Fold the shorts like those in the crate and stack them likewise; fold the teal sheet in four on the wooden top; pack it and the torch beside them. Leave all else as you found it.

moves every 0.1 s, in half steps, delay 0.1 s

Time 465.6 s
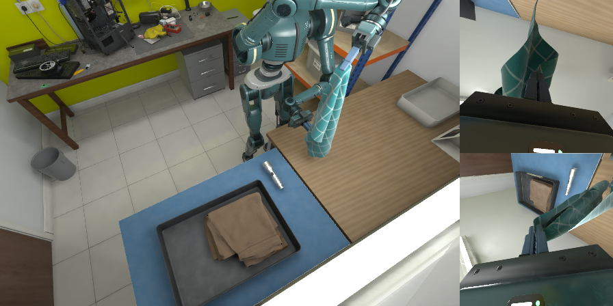C557 R586614403451568445545573551002e542583457 L594714414542506410591500542002e634705504

R497504497502486499500 L524494510500534500500
R495504497501486498500 L524492512498536501500
R495506497501486498500 L524492512498536501500
R498506499502486499500 L526492512500536500500e577450531
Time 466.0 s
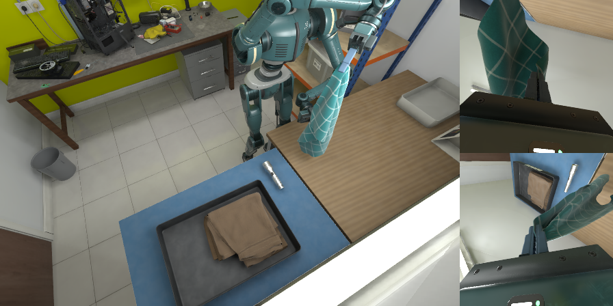C557 R586615403458569441540573556002e537580457 L599713417518505402598500518002e652700511

R497508497504484499500 L529490509504534499500e574442527
R495510497503482497500e468488498 L535488507508534498500
R493512498505480496500e464488497 L536488505509534495500
R494514500505480496500e462492492 L536486505509534495500
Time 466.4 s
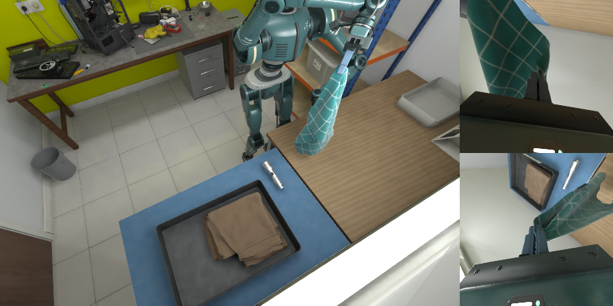C557 R585617402466570438534571561002e531578456 L606711419493508401600499493002e668688517

R496514499505480496500e461500480 L536486505508532498500
R495512497505480496500e459508472 L539486506508532498500
R495512497505480496500e462508475 L537486506509534495500
R493512498503480497500 L537486506509534495500
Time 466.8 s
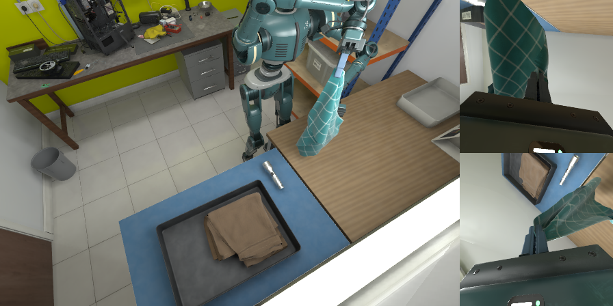C557 R584620402477573436526568568002e523578452 L614708420470515406595498469002e678676525

R494514500503480497500 L538486508510534497500
R494512500506480498500 L538490510510534497500e483550552
R496512499506480498500 L542492511509532495500e480546534
R496514499505480496500 L539486512509532495500e491520511
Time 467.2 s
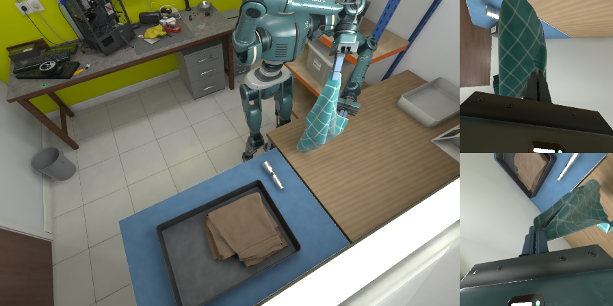C557 R582622401488575435517566574002e515579449 L622706421448522417585499447002e679678535

R495516497505482496500 L532478512508524485500e511478495
R495518497505484496500 L531472514508518477500
R498520499508484498500 L529470515509512471500
R498520499508482498500 L529472515509510471500
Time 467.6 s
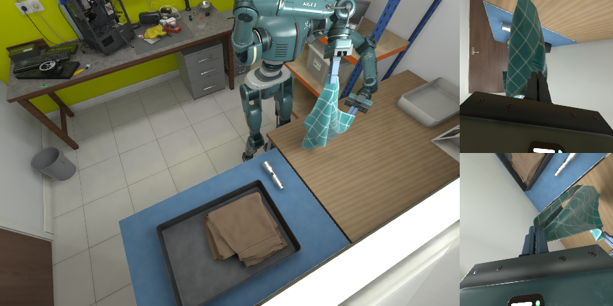C557 R581626401498578437508563577002e508581446 L630702424437533430573495432002e681676536

R496520499507482496500 L531470514509510471500
R496520499507482496500 L531470516509512471500
R497520497508484498500 L531470516509512471500
R497520497508484498500 L533470514508510469500
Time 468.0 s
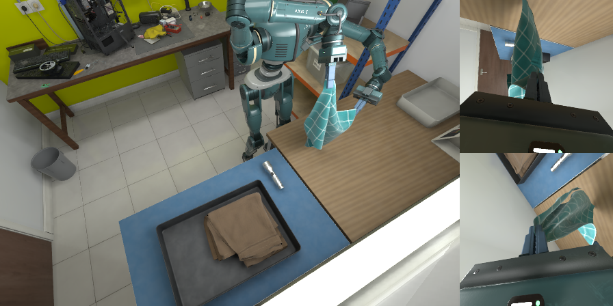C557 R581630401508581442499558581002e501584442 L637695427441551437566484426002e685665536

R498520499507484496500 L533472514508510469500
R496520499507482496500 L533470516509510471500
R496520499507482496500 L533470516509510471500
R496520499506482498500 L533470516509512471500
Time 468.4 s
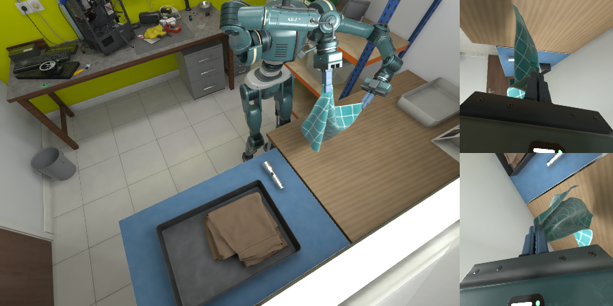C557 R580634400517584448490554583002e496588439 L644689431450567445555475420002e686658535

R496520499506484498500e479516491 L533470516509512471500e503466489
R498520499508484498500e479516491 L533468514509510471500
R498526499510484497500e482520486 L535458515509502473500
R499534498512484499500e485524483 L536448517510496475500
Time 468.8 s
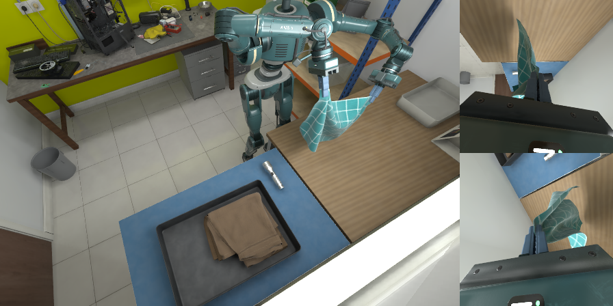C557 R579639400524586454480551584002e491592436 L652682434462580453543470415002e687651532

R499538498513484501500 L536444519510492475500
R501536498513484501500 L538444519510490475500
R502536499514484498500 L538442519508490475500
R500536500514484498500 L538442519508492475500
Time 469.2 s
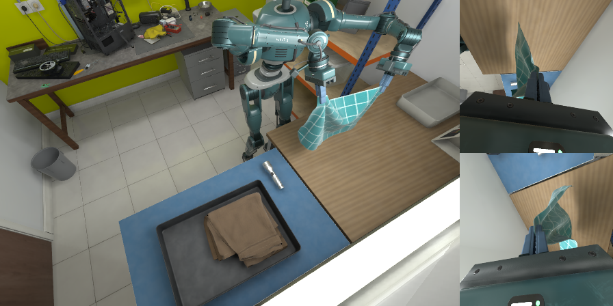C557 R579646399529589465470543585002e489597432 L660671438481588457541468415002e687644531

R498538499513484501500 L536442519510492475500e497460488
R499534498511484501500 L536446517510492476500e495456491
R499520498508490500500 L522466511506494486500e496472495
R500508500 Le499492496
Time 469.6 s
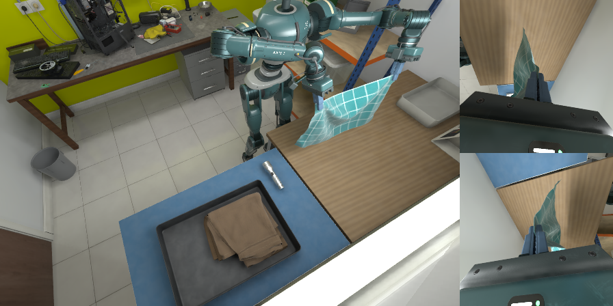C557 R579654399533592477460535585002e488604429 L668658441500593463541466415002e687636529

hold
hold
hold
hold
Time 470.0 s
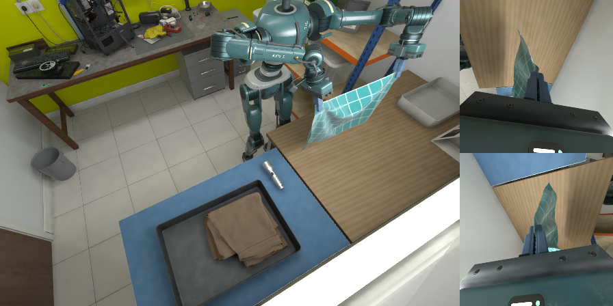C557 R579655399533592479459534585002e488604428 L669657442502593464541466415002e687635528

hold
hold
hold
hold
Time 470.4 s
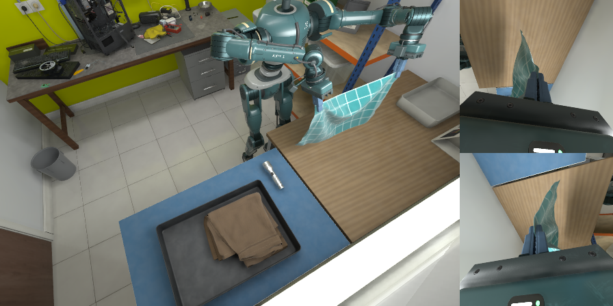C557 R579655399533592479459534585002e488604428 L669657442502593464541466415002e687635528

hold
hold
hold
hold
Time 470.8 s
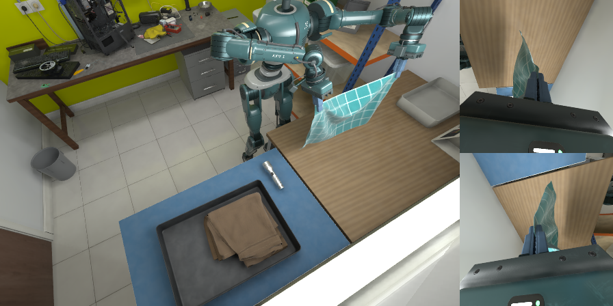C557 R579655399533592479459534585002e488604428 L669657442502593464541466415002e687635528

hold
hold
hold
hold
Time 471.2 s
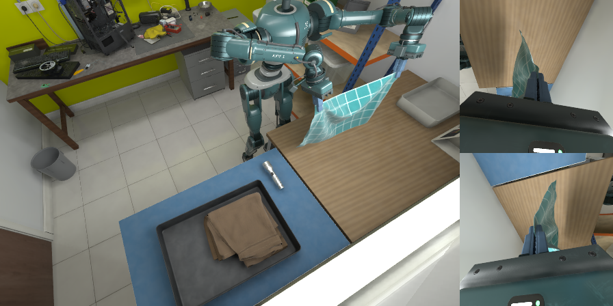C557 R579655399533592479459534585002e488604428 L669657442502593464541466415002e687635528

hold
hold
hold
hold
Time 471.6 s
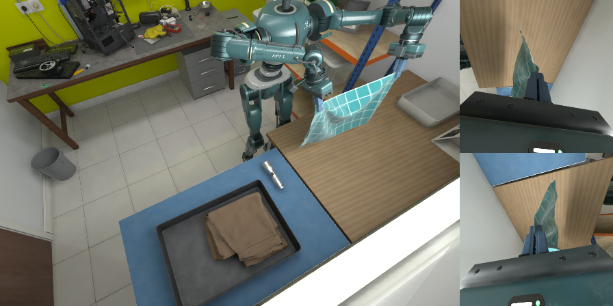C557 R579655399533592479459534585002e488604428 L669657442502593464541466415002e687635528

hold
hold
R508500485501500502500 L515500486503500497500
R518500468503500503500 L528500472507498494500
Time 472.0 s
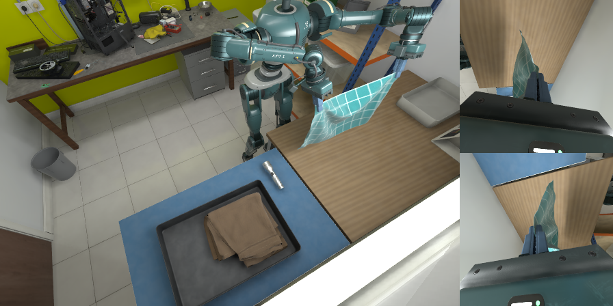C557 R579655399533592479459534585002e488604428 L669657442502593464541466415002e687635528

R522502459 L532502464508498492500
R522502459503500503500e537502492 L534502466508498492500
R520498461503500503500 L533500468508496492500
R521498463503500503500 L533498468508496492500
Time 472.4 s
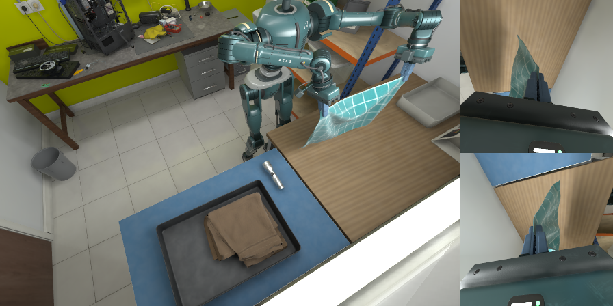C557 R583655391531593481459531586002e495605426 L675657435507595469541469414002e685634521

R520500461503500503500 L532500466508498492500
R520500461503500503500 L532500466508498492500
R520500461503502503500 L533500468508496492500
R520500461503502503500 L533500468508496492500
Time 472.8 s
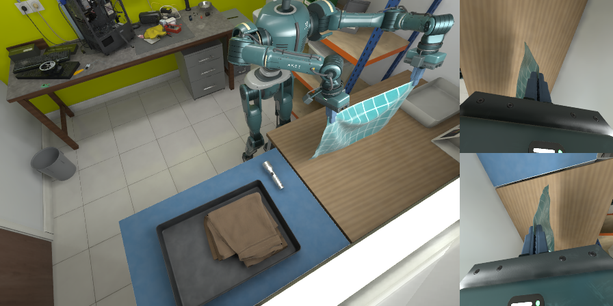C557 R588655383529594484458528586002e504607424 L683657428513596476541472413002e681631512

R520500461503500503500e551510496 L534500466508498492500
R521500463503500503500e551510498 L530500467509498493500
R512500476e533506499 L519500480
hold
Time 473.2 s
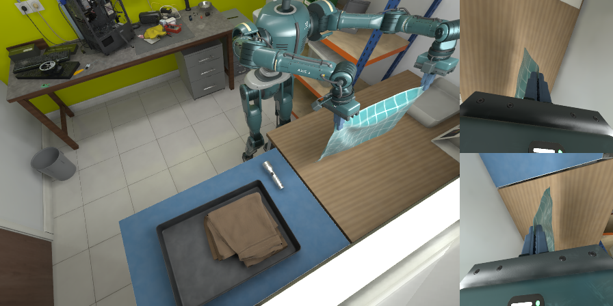C557 R592655375526596486458524587002e514610423 L690657421519597483542476412002e675629502

L501498502499500498500
hold
hold
hold
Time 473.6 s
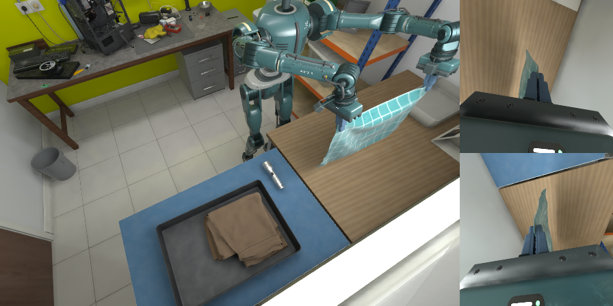C557 R593655374526596486458524587002e516610423 L690657421520596483542476412002e675628501

hold
R500504500 L500504500
R500514500e500516500 L500514500e501512502
R500530500e500532500 L500530500e501526502
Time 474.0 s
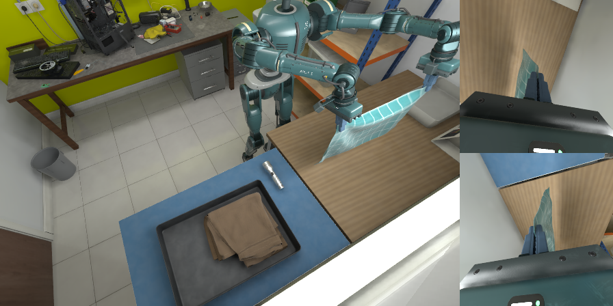C557 R593655374526596486458524587002e516610423 L690657421520596483542476412002e675628501

R500544500e500542500 L500544500e501540502
R500552500e498546499 L500552500e502548501
R500548500e499544498 L500548500e502546501
R500542500e500540500 L500540500e500540500
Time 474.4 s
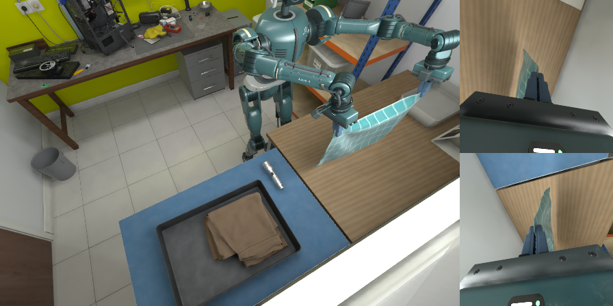C557 R593664374526596486458524587002e516618422 L690666421520597483542476412002e675636501

R500538500e501540502 L500538500e500538500
R501540502e500542500 L500540500e500542500
R500538500e500540500 L500540500e500540500
R500538500e500538500 L500538500e500538500
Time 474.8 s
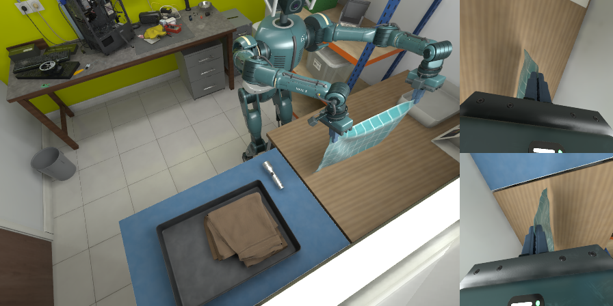C557 R593673374526596486458524587002e515627422 L690675421520596483542476412002e675645501

R500538500e501538502 L500538500e500538500
R500536500e501538502 L500536500e500538500
R500526500e503534503 L500528500e498532499
R500514500e503522503 Le498520499
